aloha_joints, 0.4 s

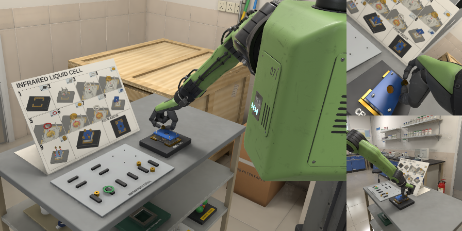R joints -52 73 55 15 100, 199 -719 45, 0 0 -100, 84 -55 0, 8, tips 15 31 107, 22 63 108, 7 44 75, -10 40 66. Torso joints 833. Base. Camera 320 457 658, -12 -90 -42, -99 10 7
[-0.903, 1.282, 0.958, 0.264, 1.748, 0.08, 0.015, 0.031, 0.107, 0.022, 0.063, 0.108, 0.007, 0.044, 0.075, -0.010, 0.040, 0.066, 0.833, 0.000, 0.000, 0.000]

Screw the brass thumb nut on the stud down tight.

[-0.904, 1.282, 0.957, 0.264, 1.749, 0.00, 0.011, 0.039, 0.106, 0.026, 0.053, 0.106, 0.007, 0.044, 0.074, -0.010, 0.040, 0.067, 0.833, 0.000, 0.000, 0.000]
